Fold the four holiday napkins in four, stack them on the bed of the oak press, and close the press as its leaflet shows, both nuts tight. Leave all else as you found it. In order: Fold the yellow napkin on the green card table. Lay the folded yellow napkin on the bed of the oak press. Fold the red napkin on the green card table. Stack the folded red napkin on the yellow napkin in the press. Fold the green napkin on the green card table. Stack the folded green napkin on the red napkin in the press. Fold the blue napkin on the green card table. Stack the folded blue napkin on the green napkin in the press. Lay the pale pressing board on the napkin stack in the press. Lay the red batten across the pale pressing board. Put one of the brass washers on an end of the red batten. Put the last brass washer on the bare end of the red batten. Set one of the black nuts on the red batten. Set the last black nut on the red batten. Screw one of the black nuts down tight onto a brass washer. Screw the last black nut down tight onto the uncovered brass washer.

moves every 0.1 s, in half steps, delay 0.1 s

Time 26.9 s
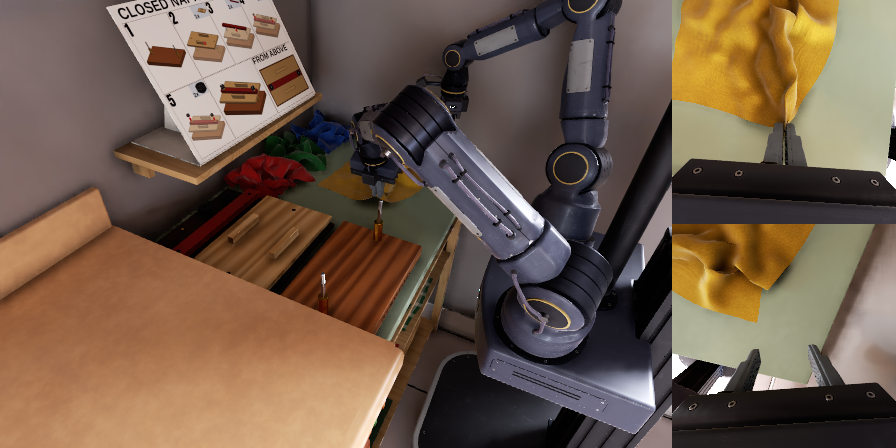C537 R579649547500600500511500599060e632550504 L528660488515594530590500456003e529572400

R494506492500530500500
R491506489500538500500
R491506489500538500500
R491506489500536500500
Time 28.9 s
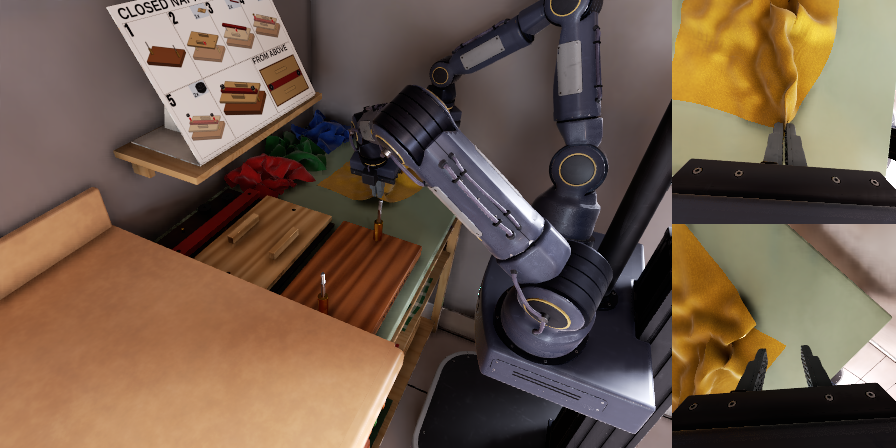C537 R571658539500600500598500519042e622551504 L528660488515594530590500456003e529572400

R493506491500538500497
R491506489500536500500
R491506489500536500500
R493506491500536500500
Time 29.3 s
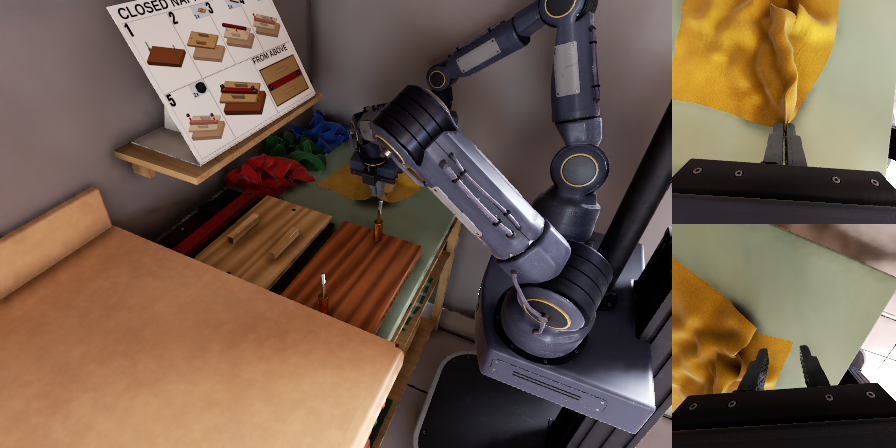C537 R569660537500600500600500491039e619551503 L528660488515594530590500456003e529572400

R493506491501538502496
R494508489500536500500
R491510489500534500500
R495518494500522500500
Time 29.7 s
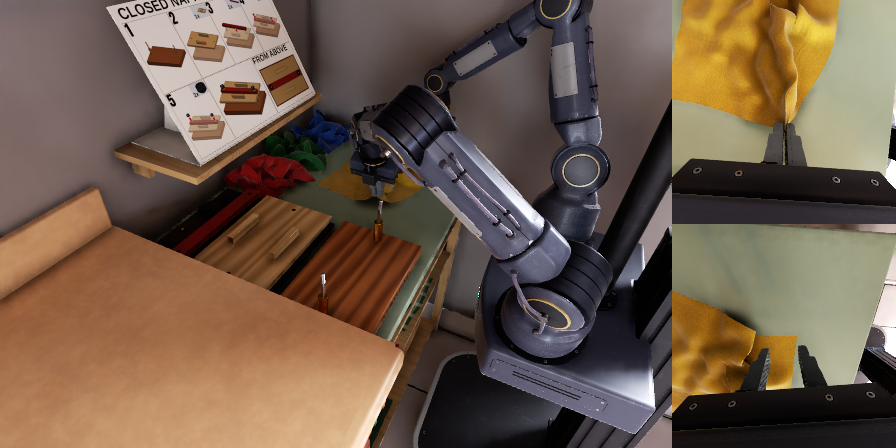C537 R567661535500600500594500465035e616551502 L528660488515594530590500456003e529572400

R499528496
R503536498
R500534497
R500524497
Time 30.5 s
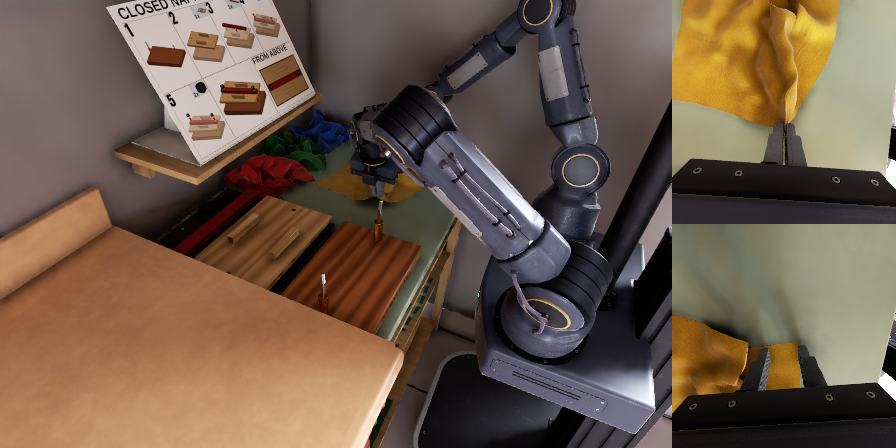C537 R566671535500600499590500456035e610554505 L528660488515594530590500456003e529572400

hold
hold
R500502497500500500492
hold
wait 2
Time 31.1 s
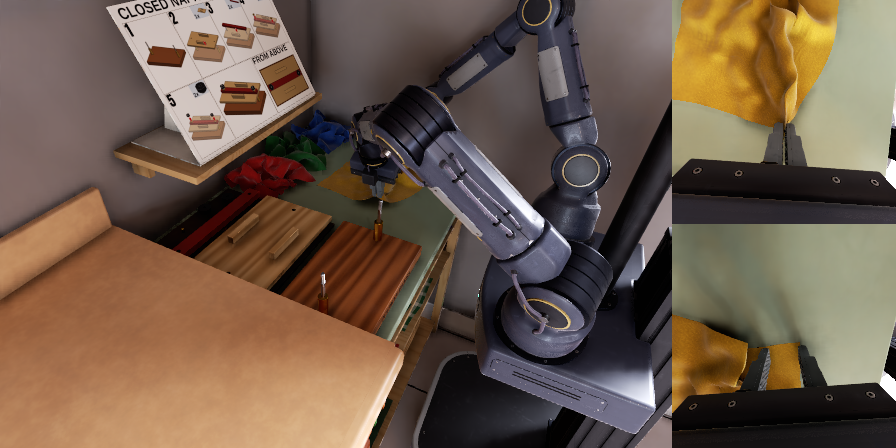C537 R566672535500600500590500456031e610554505 L528660488515594530590500456003e529572400

hold
hold
R502502499500500500493
hold
hold
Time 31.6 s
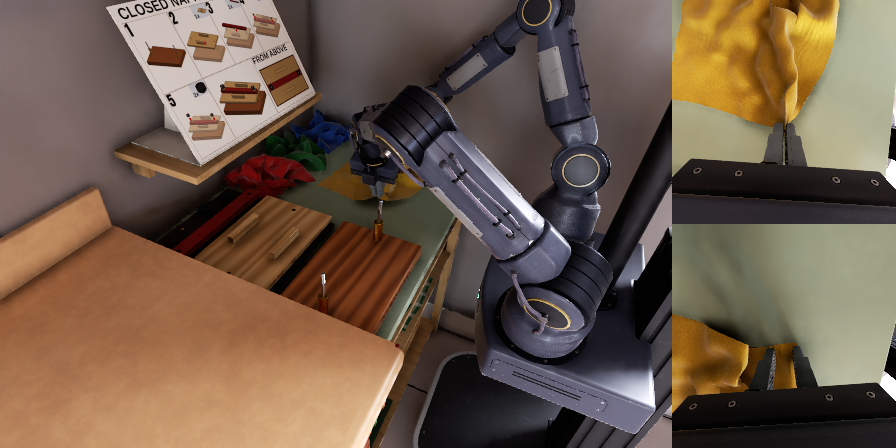C537 R566672535500600500590500456021e610555505 L528660488515594530590500456003e529572400

hold
R502502499502500499492
hold
hold
hold
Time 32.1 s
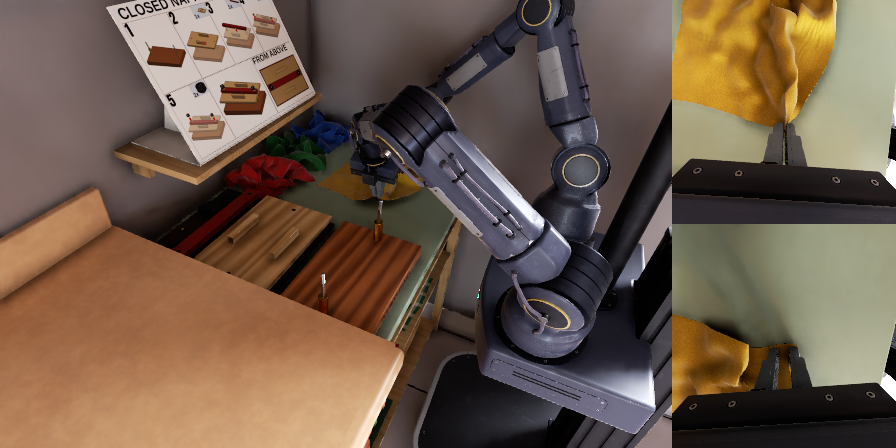C537 R566672535500600500590500456013e609554505 L528660488515594530590500456003e529572400

R503502498500500500495
hold
hold
hold
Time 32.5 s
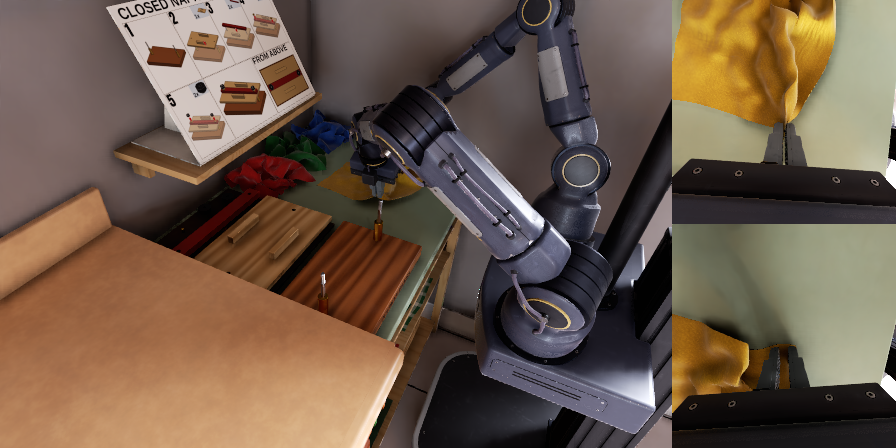C537 R566672535500600500590500456010e609554505 L528660488515594530590500456003e529572400

R503502498499500498495
R503502498499500498495
R500502497500500500500
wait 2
R503502498
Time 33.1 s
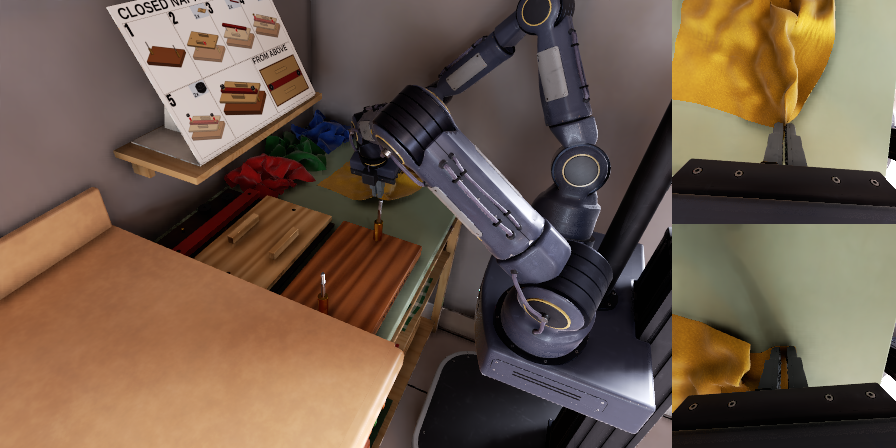C537 R566672535500600500590500456007e609554505 L528660488515594530590500456003e529572400

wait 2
R507490499 L509502498
R511478501 L518506497
R514470505 L522506496
R514470505 L522508496
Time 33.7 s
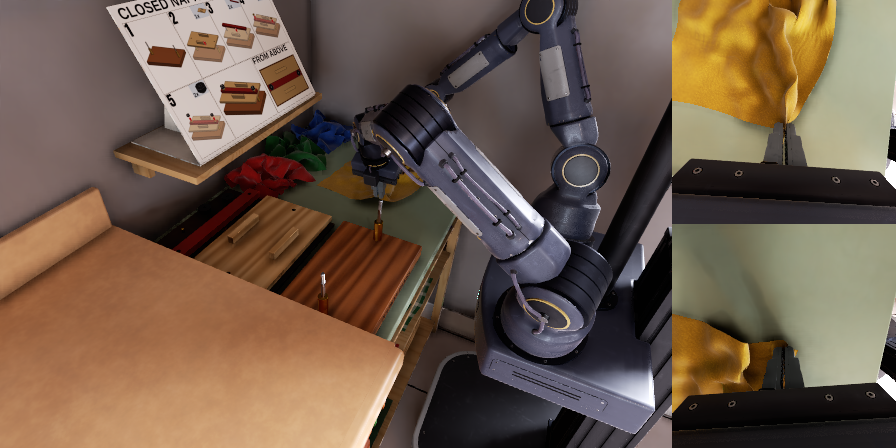C537 R567670535500600500590500456002e611553504 L530661488515594530590500456003e529571400

R526480510 L531512494494500505500
R541492517 L541518491485500509500
R549498520 L545520490480500510500
R546498520 L545522490479500509500
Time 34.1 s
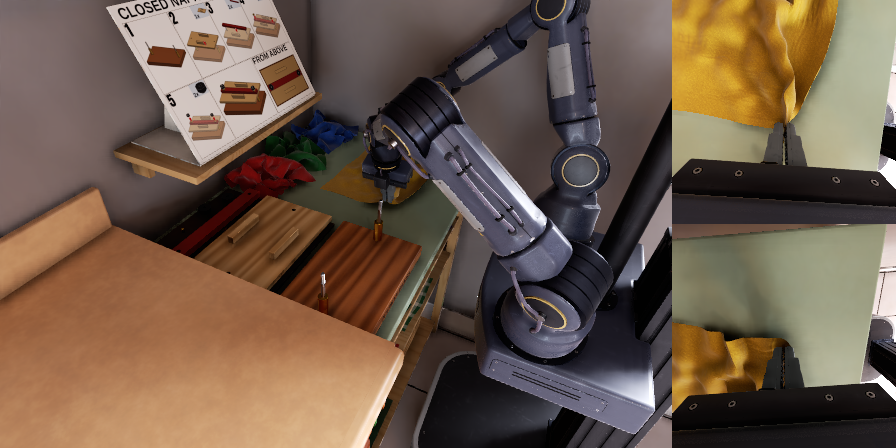C537 R572666537500600500590500456002e616552503 L536664487512596525590501456003e533569404

R545498518 L543520490480500510500
R543498520 L541520488480500510500
R527498512 L527510492488500507500
L509504495
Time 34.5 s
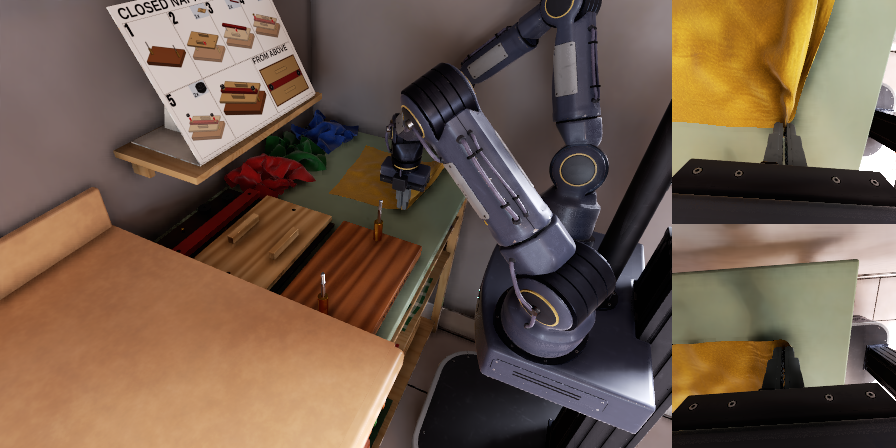C537 R582666542500600500590500456002e621551504 L545668486505599511590500456003e540568413

hold
hold
hold
L501498494499500498514
L501500492499500498530
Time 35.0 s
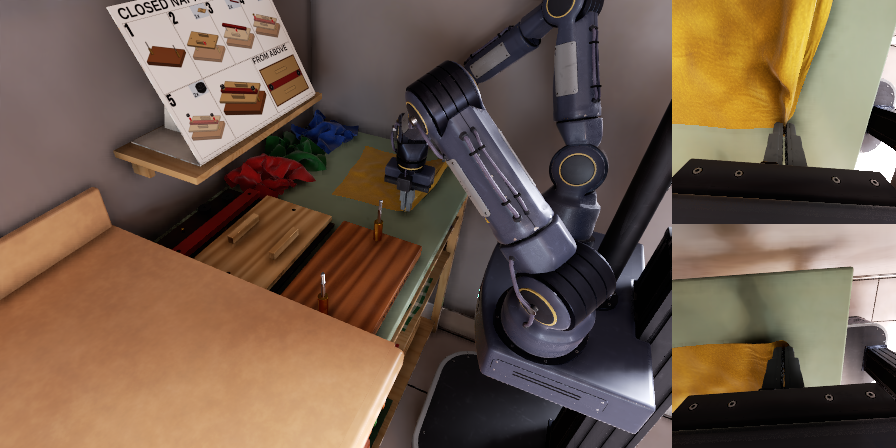C537 R583666542500600500590500456002e622551504 L546669486504599509590501456003e541568414

L501500492
L501500492500500500540
L501500492500500500540
L502498493500500500536
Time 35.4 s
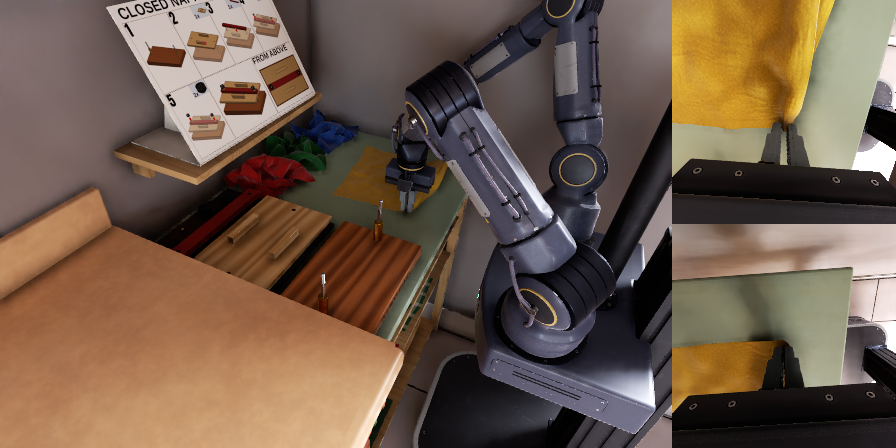C537 R583666543500600500590500456002e622551504 L547669485505600509590500456014e541568414

R500498497 L502494493
L504490495
L505488494
L507486492500502500492
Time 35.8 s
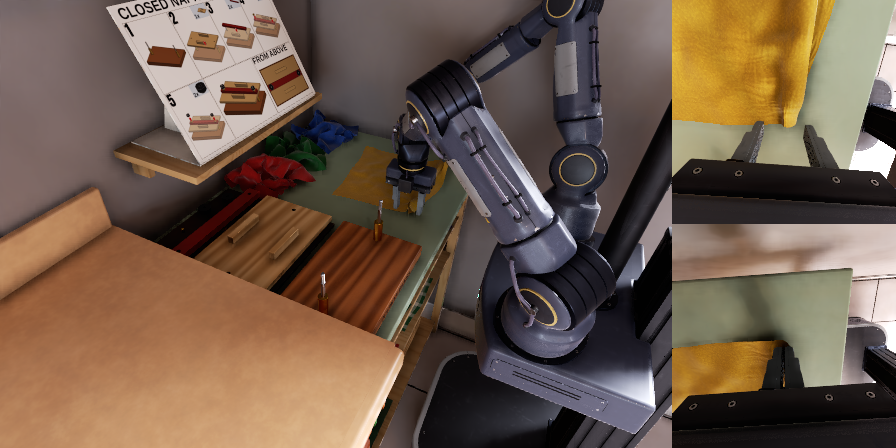C537 R583666543500600500590500456002e622551504 L547668484505600509590499456050e541567413

L516476488497502502500
L526464485492500503485
L532458483491500505500
L531460481492500503500
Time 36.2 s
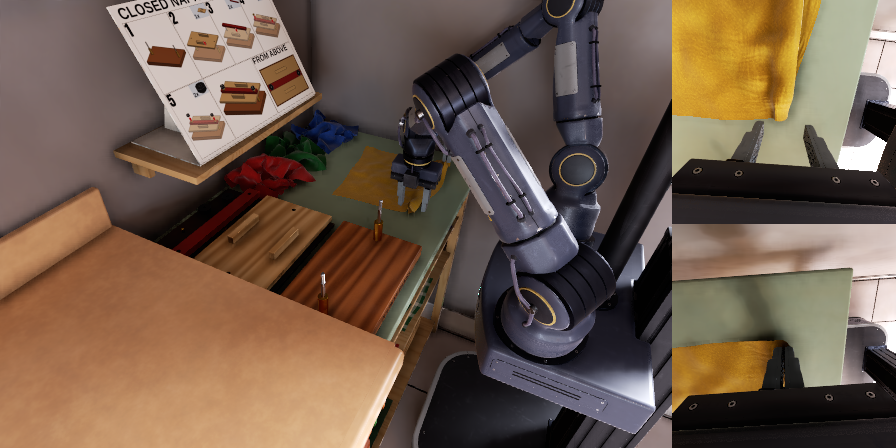C537 R583666543500600500590500456002e622551504 L550664482504600506590500455046e544564411

L520474487
L508490494498500501500
hold
hold
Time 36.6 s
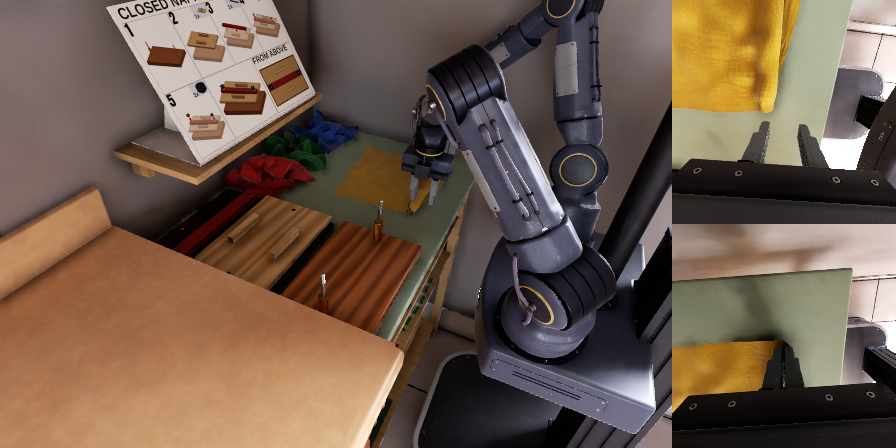C537 R583666543500600500590500456002e622551504 L555658479502600503589500455035e547561410

hold
hold
R505516496
R506532495
R505530496
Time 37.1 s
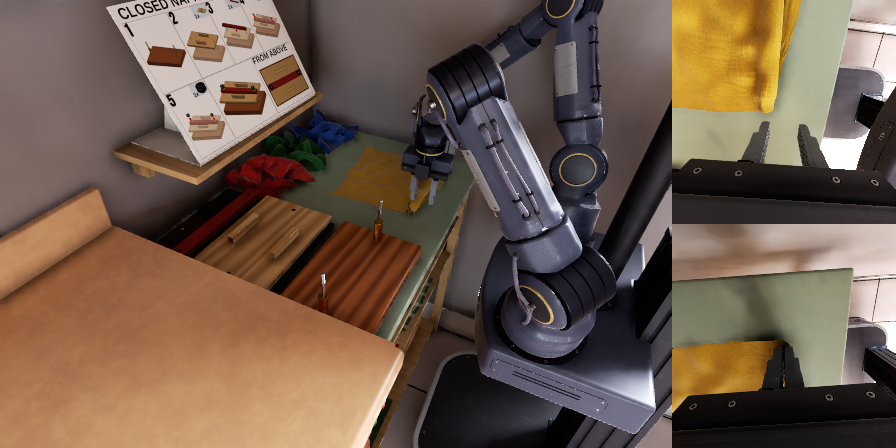C537 R583667542500600500590500456002e621551505 L554658479502600502589500455035e547561410

R502518496
R500508497
R502504496500500500506
R504502495
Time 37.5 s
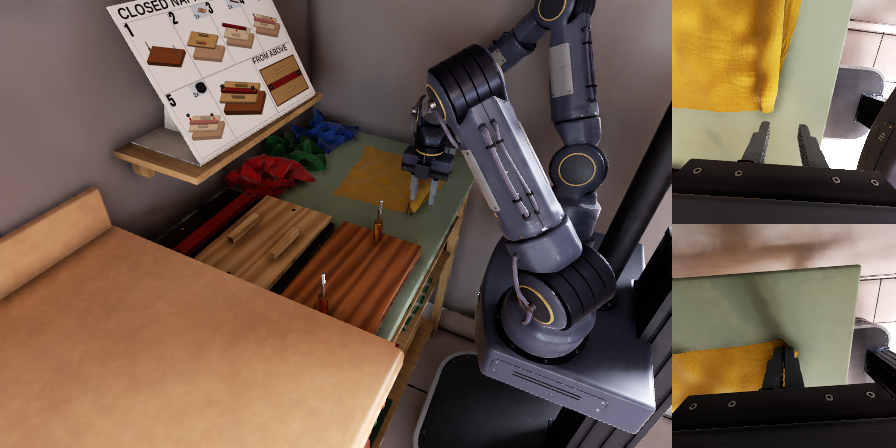C537 R583671542500600500590500456002e619553506 L554658479502600502589500455035e547561410

R508502494500500500512
R509502493
R509500495500500500510
R508500494
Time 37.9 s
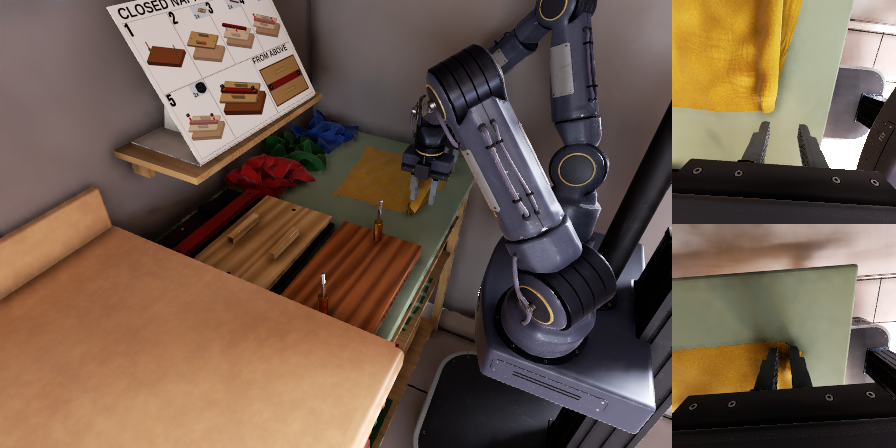C537 R585672542500600500590500456020e620552506 L554658480502600502589500455035e547561410

R509500493500500500508
R509500493
R511500494500500500507
R511500494
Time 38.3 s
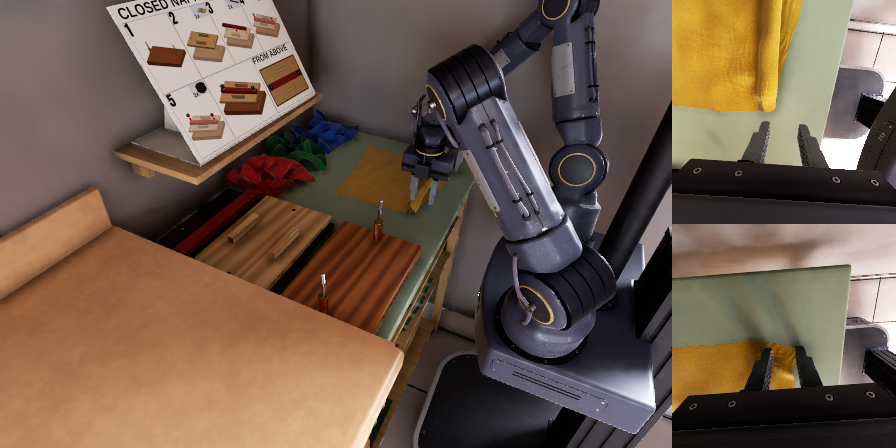C537 R586672541500600500590500456034e621552506 L554658480502600502589500455035e547561410

R508500494
hold
hold
hold
R502494496
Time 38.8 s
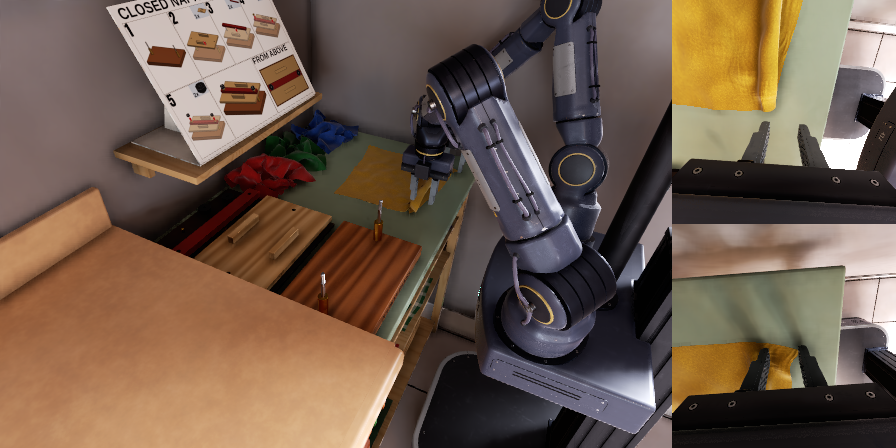C537 R587672540500600500590500456035e622551505 L554658480502600502589500455035e547561410

R502462496
R500430497
R499442498
R502478499
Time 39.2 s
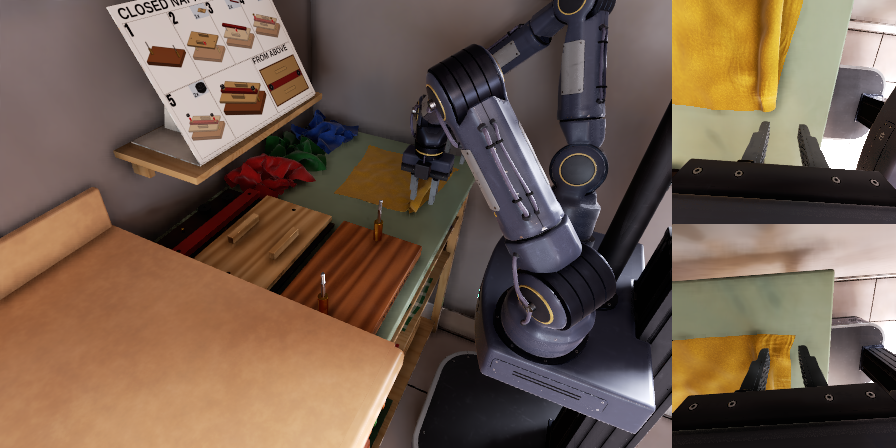C537 R587663540499600500590501456035e626549502 L554658479502600502589500455035e547561410

hold
hold
R467496513e478512517 L474500512
R434496529 L448500528502500499500
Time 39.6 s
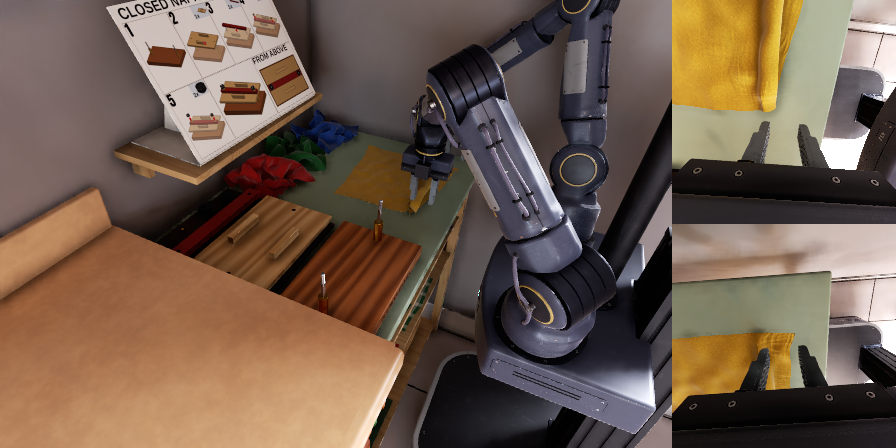C537 R587662540500600500590500456035e628548501 L554658480502600502589500455035e547561410

R417498539 L431502535503498498500
R418496538500500500497 L434500536504498499497
R420494537 L436500535503500500500
R421494536 L437500533503500500500
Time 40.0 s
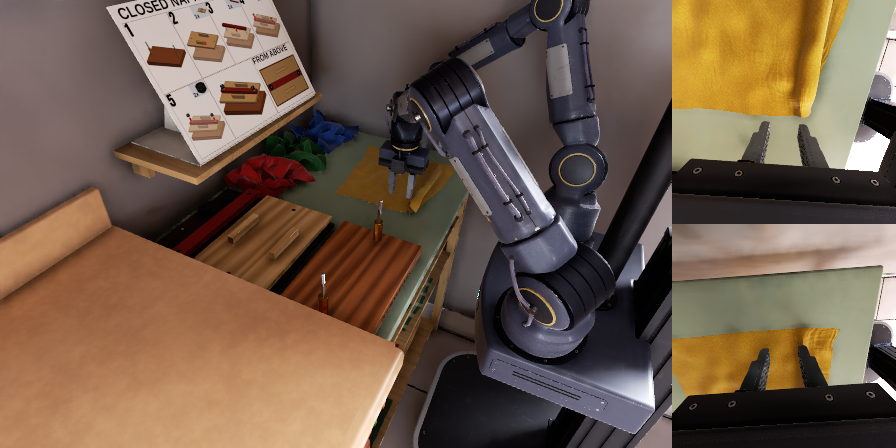C537 R570661549500600499590500456035e617553506 L540659488503600504590499456035e543566413

R420494537 L436500535504500499500
R419494535 L436500535
R420496537 L434502536
R420496537 L436502535503500500500
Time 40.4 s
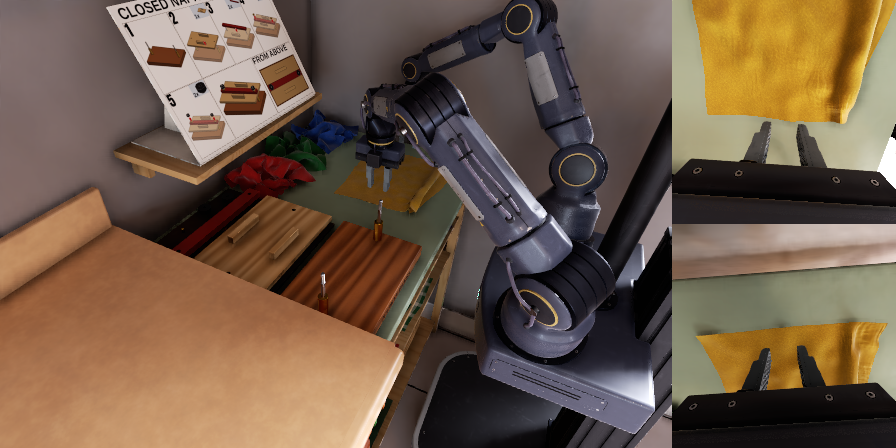C537 R553661557500600499590500456032e605560511 L527659495503600506590499456032e538573418

R421496538 L439500535504500499500
R420494537502500499497 L436498535
R420496537 L436500535503500500497
R427496534501500502500 L442502533503500500497
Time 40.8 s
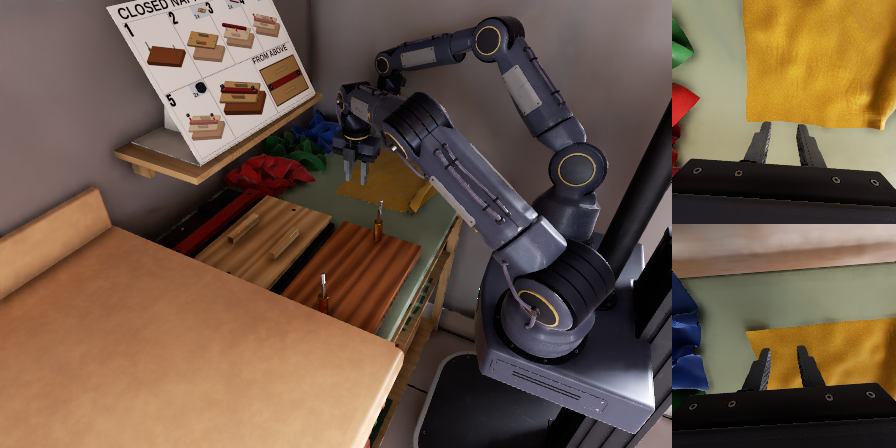C537 R536660565501600500590499456032e592572515 L513659503504600507590499456032e535584425

R455496520 L463500521503500500497
R483494508
L500496497
hold
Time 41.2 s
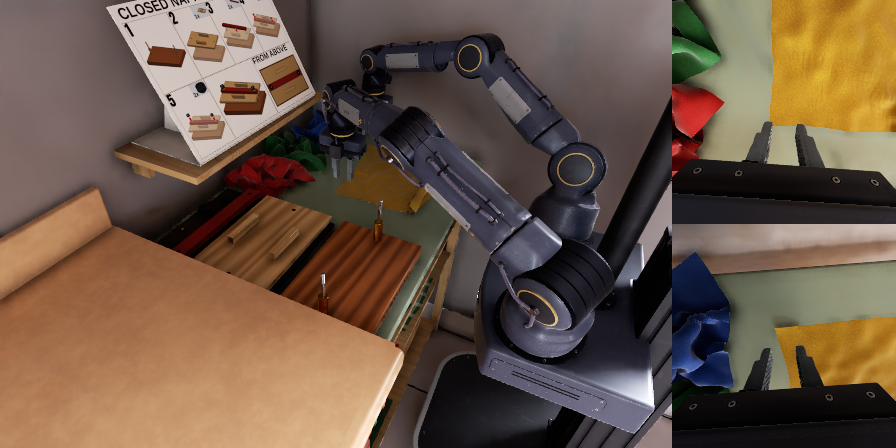C537 R528660569500600500590499456029e584582518 L506660507504600509590500456029e535592430

hold
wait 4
L502496496
hold
hold
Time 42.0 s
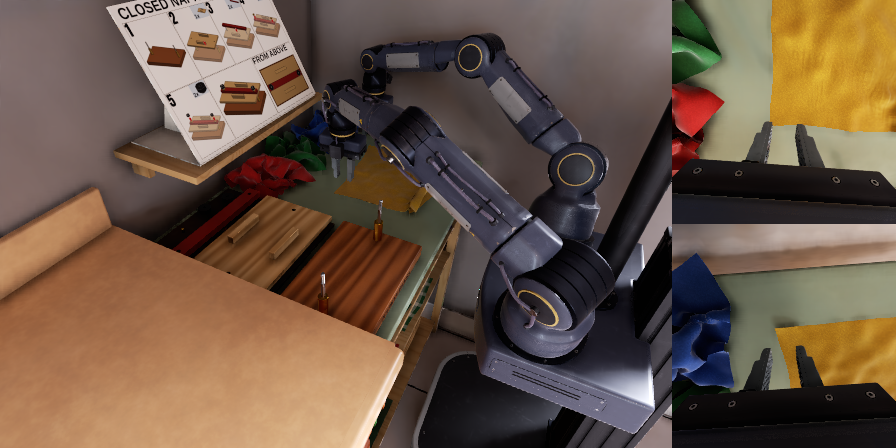C537 R528660569500600500590500456029e584582518 L506660507504600509590500456029e535592430

hold
R507518499 L502518499
R512538503 L500538500
R515548503 L497550500
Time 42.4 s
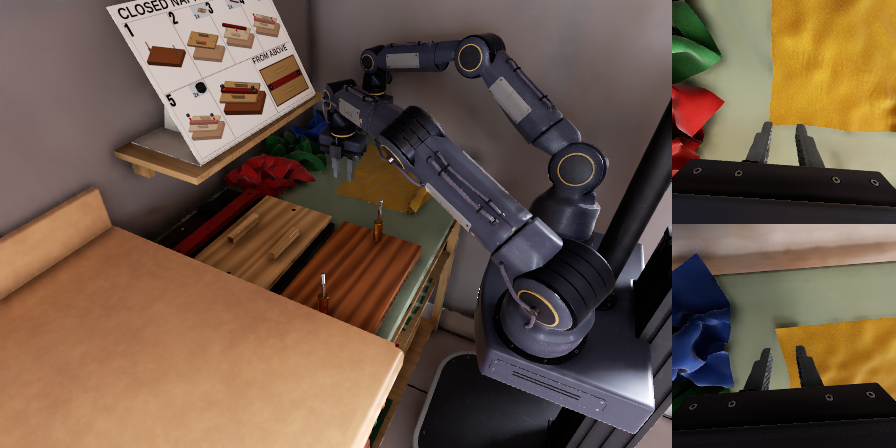C537 R528661569500600500590500456029e584582518 L506661507504600509590500456029e535592430

R512542503 L497544500502500499500
R508528501 L500532497
R504516499 L500518497
R503510498 L500510497
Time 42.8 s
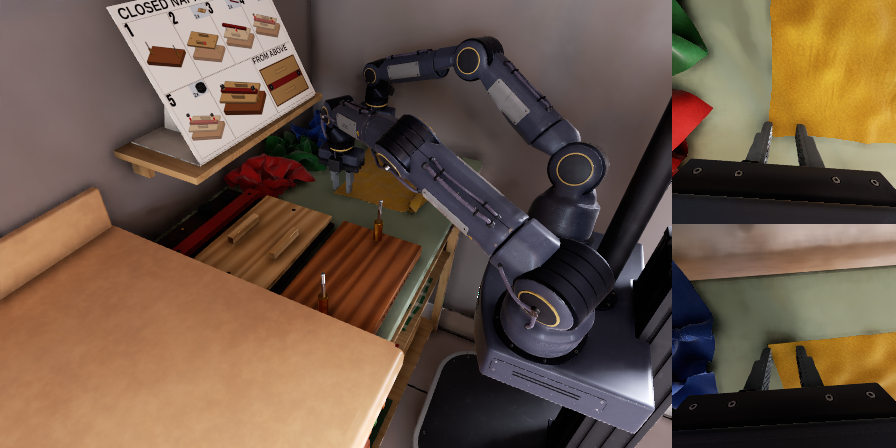C537 R530670571500600500590500456029e584584520 L506670508505599509590500456029e533597431

R500510497 L500508497
hold
R500502497 L500504497
hold
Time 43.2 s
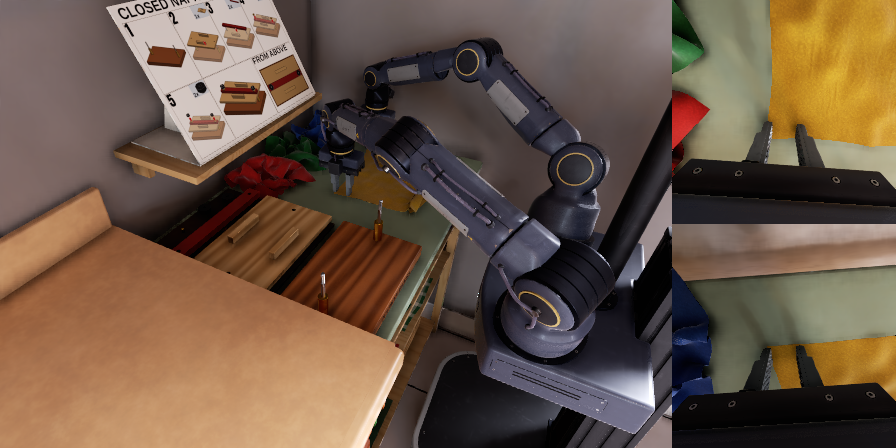C537 R530672571500600500590500456030e584585520 L506671507505599509590500456029e533597431

hold
R500502497500500500493 L502504496500500500494
hold
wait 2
L500504497
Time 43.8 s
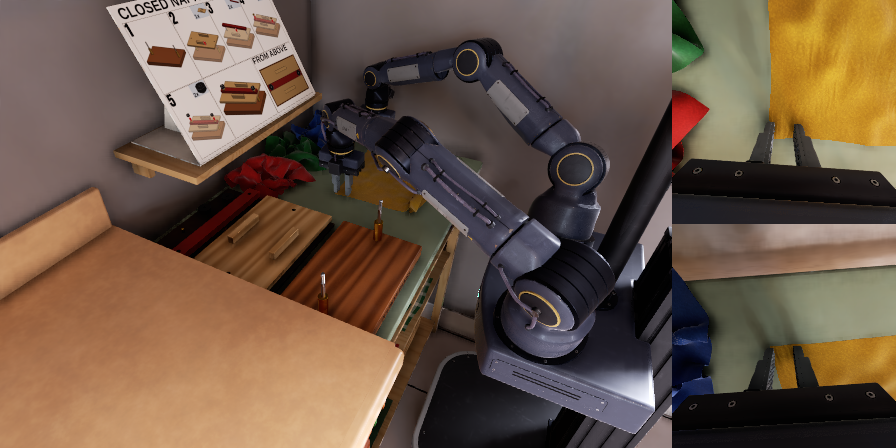C537 R530672571500600500590500456023e584585520 L506671507505599509590500456023e533597431

hold
R502502496500500500494 L500504497500500500494
hold
hold
hold
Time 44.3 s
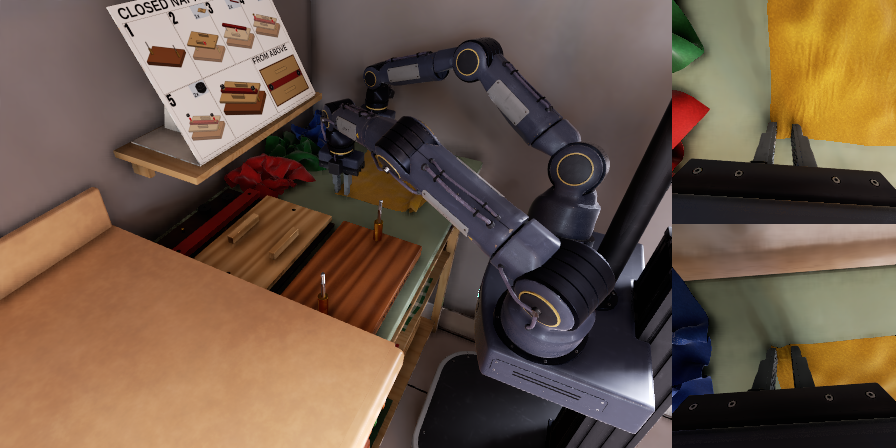C537 R530672571500600500590500456017e584585520 L506671507505599509590500456018e533597431

R500502497500500500494 L500504497500500500493
hold
hold
hold
R500502497500500500496 L502504496500500500496
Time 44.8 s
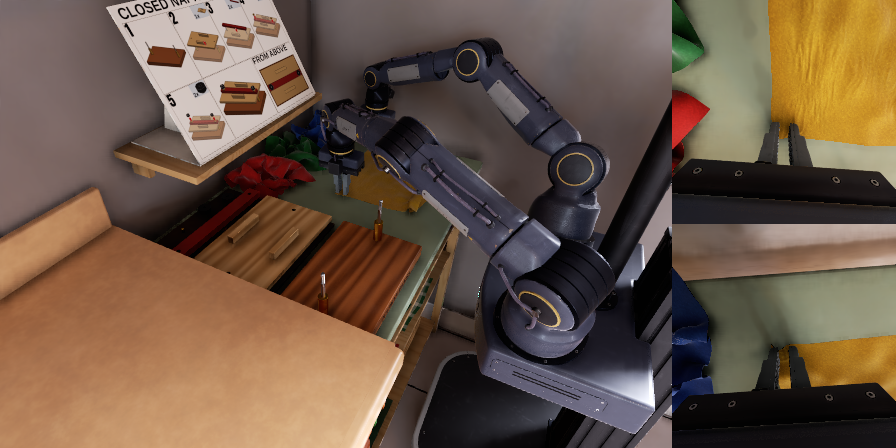C537 R530672571500600500590500456012e584585520 L506671507505599509590500456011e533597431

hold
hold
hold
R503502498500500500495 L503504498499500498495
hold
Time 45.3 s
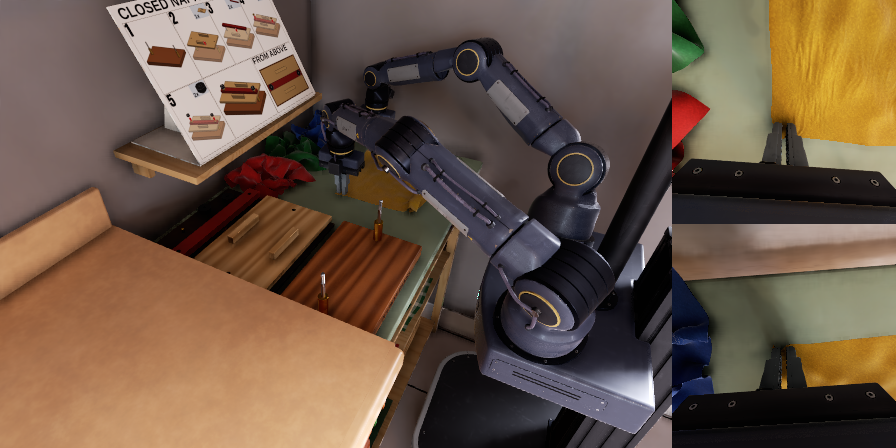C537 R530672571500600500590500456006e584585520 L506671507504599510590500456005e533597431

hold
R500500497 L502504496500500500500
hold
hold
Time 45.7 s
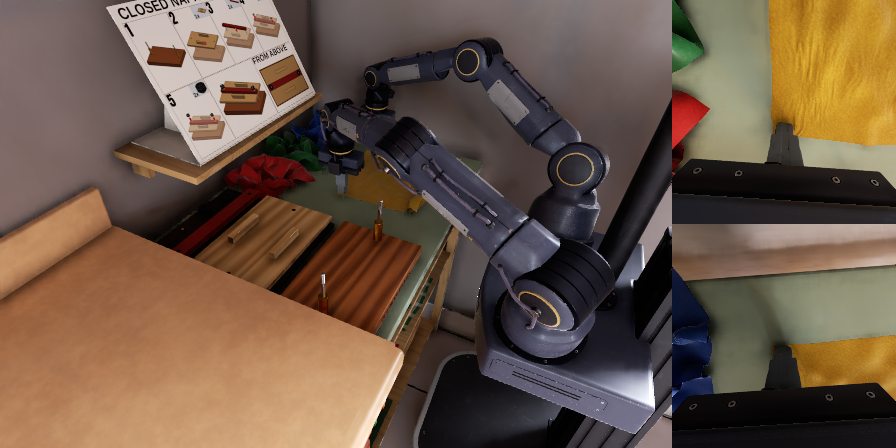C537 R530672571500600500590500456000e584585520 L506671507505599509590500456000e533597431

hold
L502502499
hold
hold
L502502496
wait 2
R505486496 L502488496
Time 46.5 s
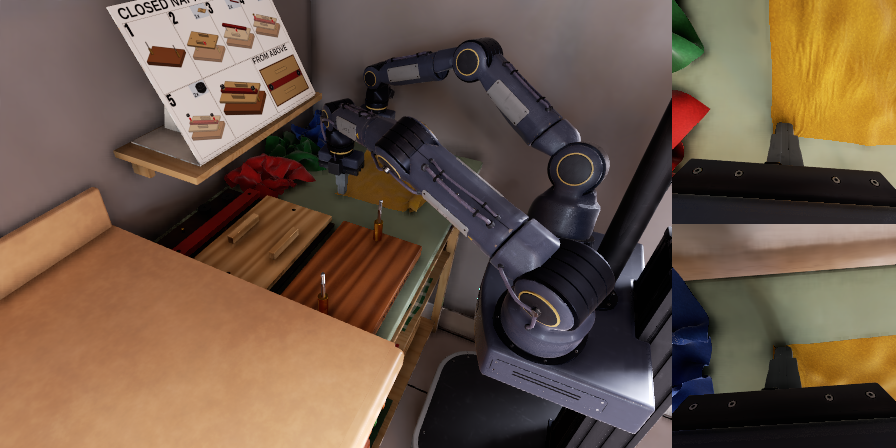C537 R530672571500600500590500456000e584585520 L505671507505599509590500456000e533597431

R506472495 L502474496
R506462495 L503462498
R508458494 L505458496501500502500
R514444492504500505500 L509444495503500508500
